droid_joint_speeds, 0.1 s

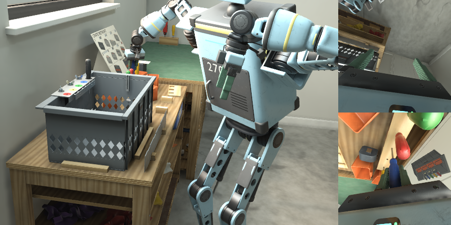R joints 70 123 -102 86 95 -38 67, 34 -824 168, -8 -35 -94, 99 -16 -2, 25. L joints 142 66 -100 132 -72 86 -152, 367 249 383, 16 -13 -98, 62 78 0, 110. Torso joints 460. Base. Camera 1143 991 703, -57 -74 -36, -80 60 5

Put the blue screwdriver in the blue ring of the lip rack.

[-0.14, 0.45, 0.62, 0.18, 0.23, -0.54, -0.30, 0.89, 0.00, 0.01, 0.00, 0.00, 0.00, 0.00, -0.01, 0.00, 0.000, 0.000, 0.000, 0.00]
